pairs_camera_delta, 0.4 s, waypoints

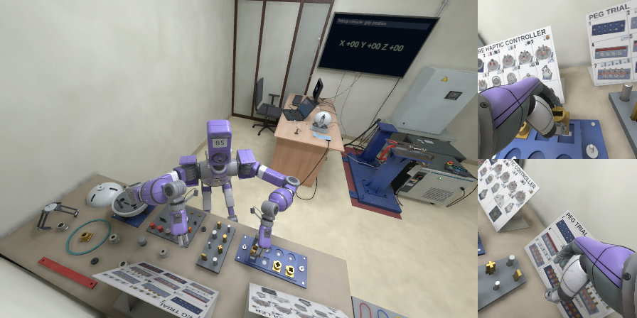R -239 341 762, -5 77 63, 20 63 -75, 54, tips 15 12 124, 24 81 126, 7 82 125, -10 40 66. L 81 457 866, -37 80 48, -10 -55 83, 29, tips 15 -25 124, 23 -68 125, 6 -69 125, -10 -43 56. Base. Camera 1000, 6 -77 -63

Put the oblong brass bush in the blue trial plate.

R: position x=+0 y=+0 z=+0 grip=+1 thumb thumb_x=+0 thumb_y=+0 thumb_z=+0 index index_x=+0 index_y=+0 index_z=+0 ring ring_x=+0 ring_y=+0 ring_z=-1 | L: position x=-6 y=+36 z=+25 rotation rx=-1.0 ry=-0.1 rz=+0.9 grip=-15 thumb thumb_x=+1 thumb_y=-20 thumb_z=-6 index index_x=-1 index_y=+9 index_z=-2 middle middle_x=+0 middle_y=+10 middle_z=-4 ring ring_x=+0 ring_y=+0 ring_z=+0 | base forward=+0 left=+0 turn_left=+0.0
